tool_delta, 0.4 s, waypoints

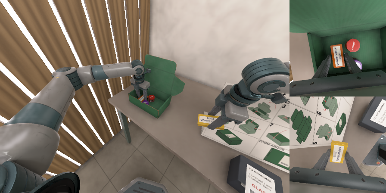R 306 381 256, 4 98 17, -39 17 -90, 57. L -20 503 539, 8 99 11, 79 0 -61, 55. Base. Head 13 42. Camera 527, 0 67 74, 100 0 0

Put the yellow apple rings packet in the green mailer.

R487496502502500509497 L516493407499500507500 B500500500
